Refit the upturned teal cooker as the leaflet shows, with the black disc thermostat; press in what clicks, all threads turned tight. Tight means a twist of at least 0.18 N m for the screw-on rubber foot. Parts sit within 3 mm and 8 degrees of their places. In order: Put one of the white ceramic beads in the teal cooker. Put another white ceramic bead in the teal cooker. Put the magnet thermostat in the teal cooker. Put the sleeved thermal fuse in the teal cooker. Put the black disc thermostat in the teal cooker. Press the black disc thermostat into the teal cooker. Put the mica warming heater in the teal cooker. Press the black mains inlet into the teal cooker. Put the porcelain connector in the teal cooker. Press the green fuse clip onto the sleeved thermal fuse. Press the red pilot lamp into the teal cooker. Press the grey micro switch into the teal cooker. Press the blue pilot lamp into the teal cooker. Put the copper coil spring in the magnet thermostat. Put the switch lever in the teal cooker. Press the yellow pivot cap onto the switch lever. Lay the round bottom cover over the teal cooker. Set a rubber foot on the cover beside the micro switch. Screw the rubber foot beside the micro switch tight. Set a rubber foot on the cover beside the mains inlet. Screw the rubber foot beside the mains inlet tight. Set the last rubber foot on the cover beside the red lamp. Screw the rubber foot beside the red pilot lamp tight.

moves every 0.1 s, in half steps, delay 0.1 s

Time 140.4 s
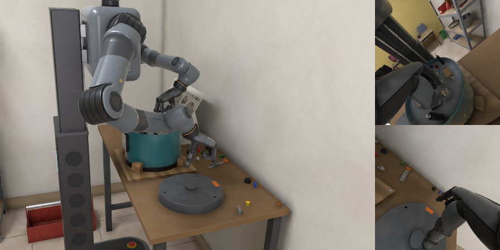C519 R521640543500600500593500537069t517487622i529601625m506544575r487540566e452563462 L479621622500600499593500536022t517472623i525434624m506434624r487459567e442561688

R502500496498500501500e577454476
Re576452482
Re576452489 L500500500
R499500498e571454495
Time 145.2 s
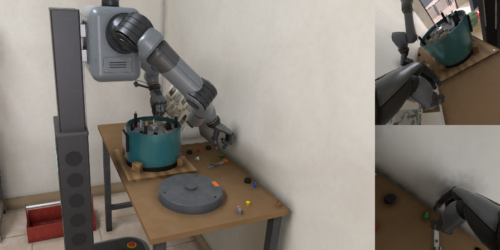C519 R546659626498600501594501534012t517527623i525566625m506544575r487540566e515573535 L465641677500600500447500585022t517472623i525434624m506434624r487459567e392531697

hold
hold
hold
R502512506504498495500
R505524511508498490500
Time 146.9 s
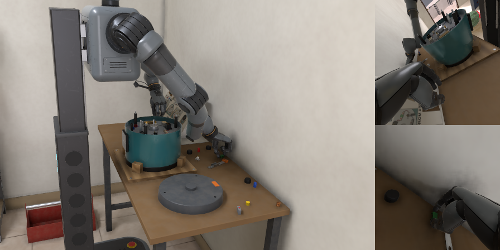C519 R548670629507600507593491535006t517531623i525562625m506544575r487540566e508578540 L465641677500600500447500585022t517472623i525434624m506434624r487459567e392531697

Rt500499500i500499500
Rt501506499i500493498m500500499r500500499
Rt502512496i499488495m500500497r500500497
Rt502517495i499485494
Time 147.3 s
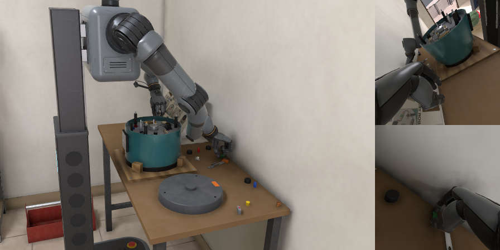C519 R548670629507600507593491535004t516531623i525560625m506544573r487540565e508578540 L465641677500600500447500585022t517472623i525434624m506434624r487459567e392531697

Rm500500497r500500497
Rt503516495i499485494m500500497r500500497
Rt504516495m500500497r500500497
Rm500500497r500500497
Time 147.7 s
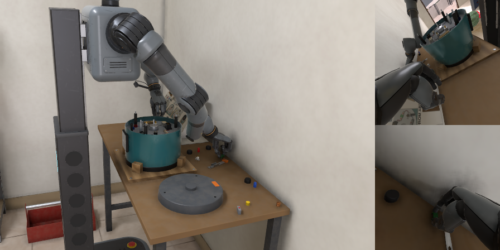C519 R548670629507600507593491535003t515533623i525559624m506544569r487540561e508578540 L465641677500600500447500585022t517472623i525434624m506434624r487459567e392531697

hold
R500498500t505516495m500500497r500501497 L500498500
R500490500e504486502 L499490498e501486502
R502474499m500500497e504470502 L499474498e501472502
R501460497r500501499e502460499 L500460500e500458500
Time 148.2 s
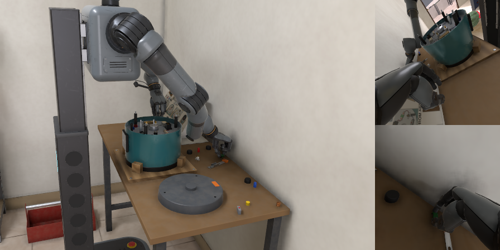C519 R548669629507600507593491535003t515533623i525559624m506544566r487541558e509577540 L465640677500600500447500585022t517472623i525434624m506434624r487459567e392529697

R499450498e502456496 L500450500e500450500
R499446498e504454495 L500446500e500448500
R500452500e502456499 L500452500e497452499
R500462500e499458503 L500462500e500460500
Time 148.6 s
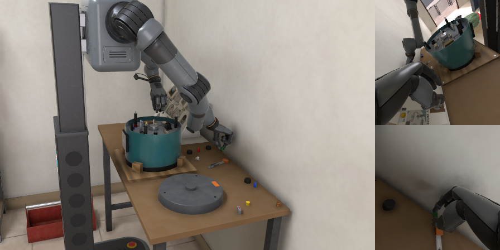C519 R548657629507599507593491535003t515533623i525559624m506544564r487542557e510565539 L465628677500600500447500585022t517472623i525434624m506434624r487459567e392516697

R498474501e494464509 L500474500e500472500
R500488500
R500498500
hold
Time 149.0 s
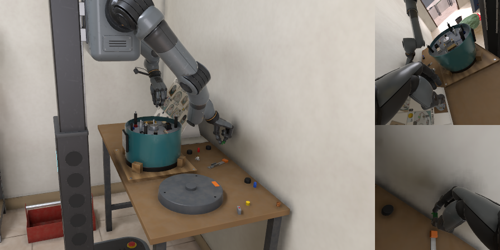C519 R548652629507600507593491535003t515533623i525559624m506544564r487542557e509560540 L465623677500600500447500585022t517472623i525434624m506434624r487459567e393513697

hold
hold
R492482495
R483464492498502501500
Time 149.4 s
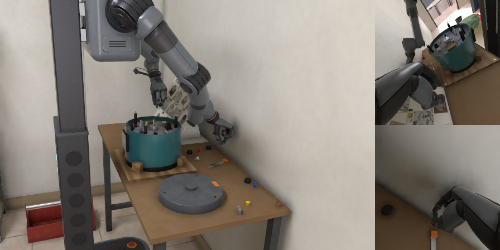C519 R547651628507599507593491535003t515533623i525559624m506544564r487542557e510560539 L465624677500600500447500585022t517472623i525434624m506434624r487459567e393513697

R469450485498504501500t506516495m500501499r500501499
R455442479499504503500e519486456
R444438472498506504500e517488453
R434438469498506504500e509492456
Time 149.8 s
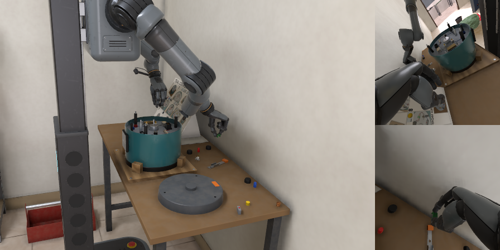C519 R538638624506600506595493532004t517532623i525559624m506545563r486543556e513558529 L465624677500600500447500585022t517472623i525434624m506434624r487459567e393513697

R428444466498506504500e502498458 L500498500
R424446464498506504500e498502463
R421452463497508502500e492506469
R421456463497508502500e489508476
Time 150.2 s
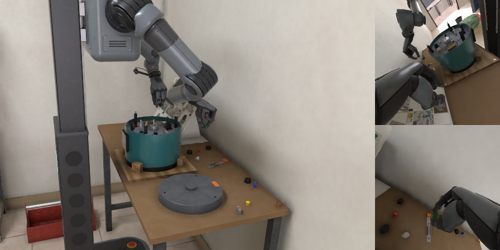C519 R522626616504600505596495527004t517532623i525559624m506545563r486543556e513558521 L465623677500600500447500585022t517472623i525434624m506434624r487459567e393513697

R418462462498508504500e486512478
R416464462498508504500e481516481
R417470461497508502500e477518486
R415476460497508502500e474522489
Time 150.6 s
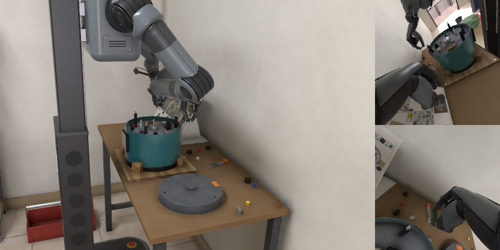C519 R504617608502600503598497521004t517532623i525559624m506545563r486543556e509561516 L465623677500600500447500585022t517472623i525434624m506434624r487459567e393513697

R413484458498508504500e470524491
R417496461498508504500e467526493
R432520468497506502500e466524496
R450540478497504502500e472520497
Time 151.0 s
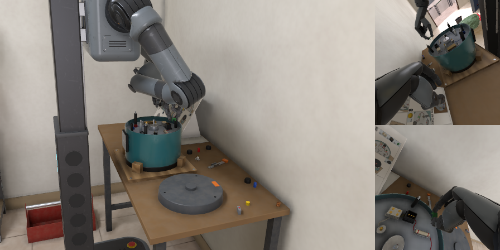C519 R487617600500600502599500516004t517532623i525559624m506545563r486543556e502566514 L465623677500600500447500585022t517472623i525434624m506434624r487459567e393513697

R472546487e482512498
R490538495e492506498
R499520498
R500506500
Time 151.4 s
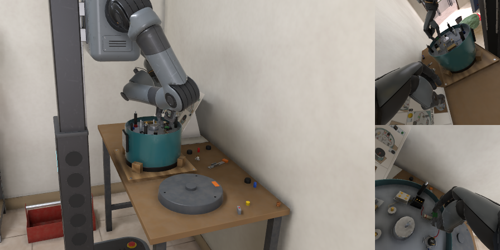C519 R483624598499600501599500515004t517532623i525559624m506545563r486543556e500568514 L465623677500600500447500585022t517472623i525434624m506434624r487459567e393513697

hold
hold
R497500499505504492500
R497502499509508485500
R497504499508508487500
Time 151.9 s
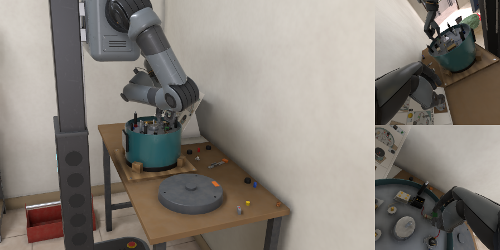C519 R483625598503600503599496513004t517532623i525559624m506545563r486543556e498569515 L465623677500600500447500585022t517472623i525434624m506434624r487459567e393513697

R497504499506506491500
R499508498
R502514499
R502514499
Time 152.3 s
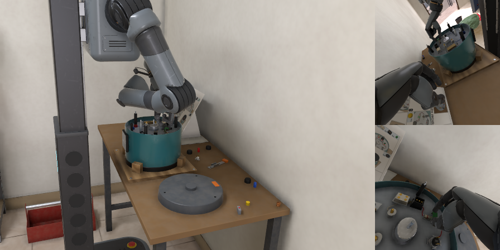C519 R483626598509599506599490509004t517532623i525559624m506545563r486543556e496570515 L465623677500600500447500585022t517472623i525434624m506434624r487459567e393513697

R501508497
R502502499
R501502502
R500502504
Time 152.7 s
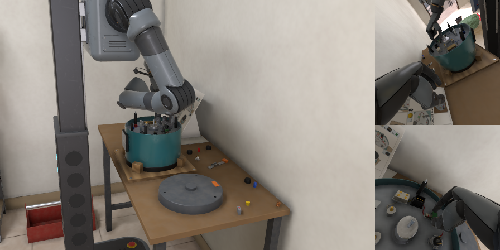C519 R483628598509599506599490509004t517532623i525559624m506545563r486543556e496570515 L465623677500600500447500585022t517472623i525434624m506434624r487459567e393513697

hold
R498502501
R496502500
R496502498
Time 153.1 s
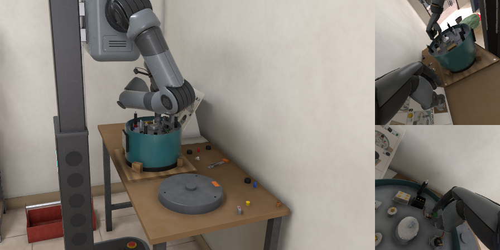C519 R483628598509599506599490509004t517532623i525559624m506545563r486543556e496570515 L465623677500600500447500585022t517472623i525434624m506434624r487459567e393513697

R500502496t503517495
R502502496
R502504496t501513496i499488496
R503506498
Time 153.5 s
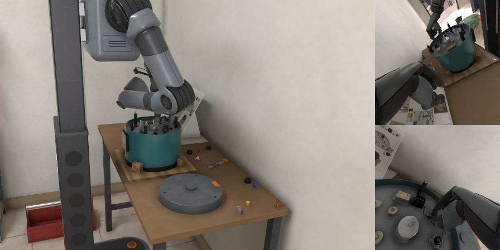C519 R482627598509599507599490509000t517535623i524557623m506545563r486543556e496570515 L465623677500600500447500585022t517472623i525434624m506434624r487459567e393513697

R503508501t502514495i499487495
hold
hold
hold
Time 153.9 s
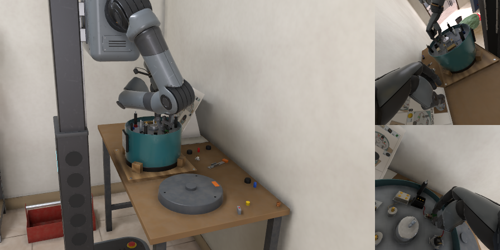C519 R483627598509599507599490509000t516535623i524556624m506545563r486543556e496570515 L465623677500600500447500585022t517472623i525434624m506434624r487459567e393513697

R502504499
R502500499e506498506
R502494499
R502492499
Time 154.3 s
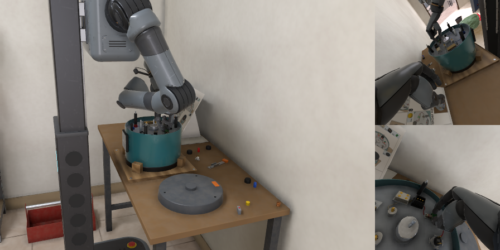C519 R483627598509599506599490509000t515535622i524556624m506545563r486543556e497570515 L465623677500600500447500585022t517472623i525434624m506434624r487459567e393513697

R502494499t504514495i499486494
hold
hold
R498496501502504492500
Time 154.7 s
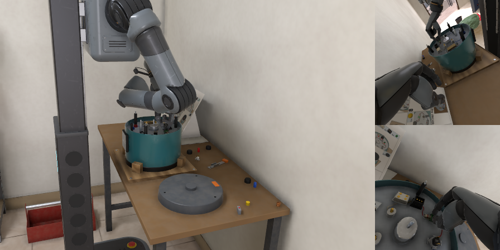C519 R483626598509599506599491509000t516538622i524553623m506545563r486543556e497570515 L465623677500600500447500585022t517472623i525434624m506434624r487459567e393513697

R497494499505508485500
R497496499506508487500
R500498500503506491500t502510497i500494497
R500504500t500493503i500507504m500499512r500497511
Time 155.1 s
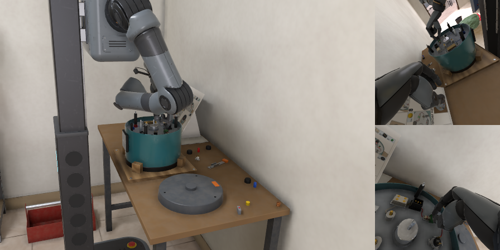C519 R483625598518598508598481503000t517540621i524550622m506545563r486543556e494572517 L465623677500600500447500585022t517472623i525434624m506434624r487459567e393513697

R500510500i500504504
R501510497i500501502
R502512496t500498501i499496500
R505512497t500505499i499492497m500500499r500501499
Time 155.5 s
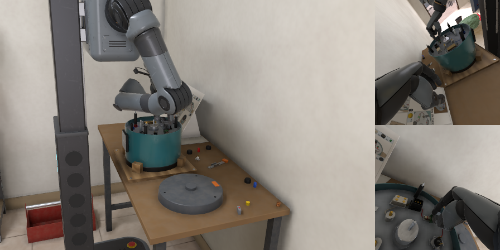C519 R482626598519598509598481503000t517540622i524553625m506544575r487540567e494572517 L465623677500600500447500585022t517472623i525434624m506434624r487459567e393513697

Rt501511497i499487494m500500497r500500497
Rt502514496i499484492r500500497
R503500501500500500500m500500497r500500497
Rt502512495i499487493m500500497r500500497
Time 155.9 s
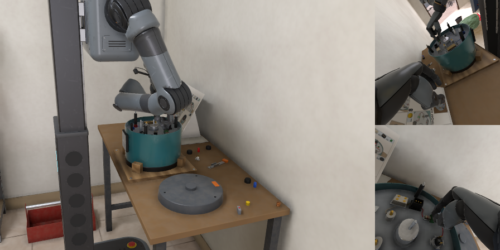C519 R482626598519598509598481503000t516542622i524550624m506544572r487540563e494572517 L465623677500600500447500585022t517472623i525434624m506434624r487459567e392513697

Ri499486493m500500497r500500497
Rt502511495m500500497r500500497
Rt502510495i499487494m500500497r500500497
Rm500500497
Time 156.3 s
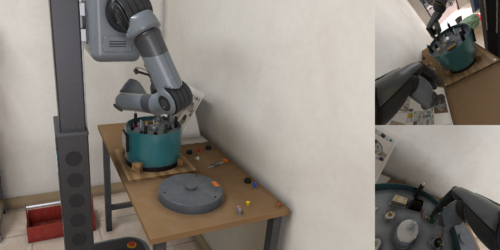C519 R483626598519598509598481503000t515543621i524550624m506544568r487540559e494572517 L465623677500600500447500585022t517472623i525434624m506434624r487459567e393513697

R500494500499498503500t502506497i499492496m500500499
R503484501497496507500t501495500i500504500m500499504r500500504
R509482503495492510500t500486502i501515502m500500506r500499506
R513484506493488514500t500484502i502516502m500500506r500499506
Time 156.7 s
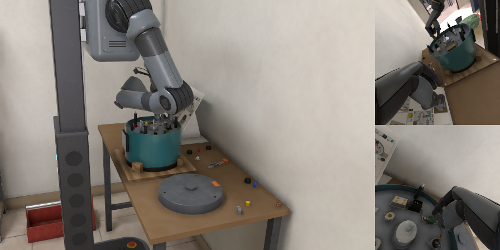C519 R484623598514599508599486507000t516537621i524555624m506544570r487540562e496571515 L465623677500600500447500585022t517472623i525434624m506434624r487459567e393513697

R515488505491486515500t500489501m500500505r500501505
R515490505492484517500i500504500
R512492504493486514500t501499501r500501501
R509494503493490512500t501500501i500499500
